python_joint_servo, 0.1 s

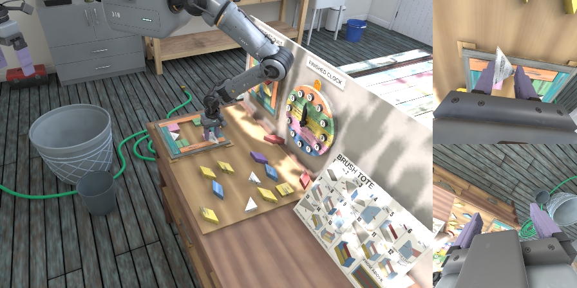R joints 129 11 -119 83 -75 41 158, 529 -77 635, 0 0 -100, 0 -100 0, 94. L joints -5 60 -99 113 18 -49 -52, -40 249 98, -3 -5 -100, 74 -67 1, 39. Torso joints 754. Base. Camera 1057 757 1034, -71 -31 -63, -41 91 1
right.servo_j([2.256, 0.189, -2.083, 1.450, -1.305, 0.709, 2.751])
right.gripper.move(0.094)
left.servo_j([-0.090, 1.048, -1.733, 1.973, 0.320, -0.863, -0.915])
left.gripper.move(0.039)
torso.move(0.754)
base.move(0.000, 0.000, 0.000)

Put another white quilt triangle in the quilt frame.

right.servo_j([2.256, 0.188, -2.083, 1.449, -1.306, 0.709, 2.750])
left.servo_j([-0.179, 0.869, -1.859, 1.888, 0.706, -0.935, -1.139])
left.gripper.move(0.028)
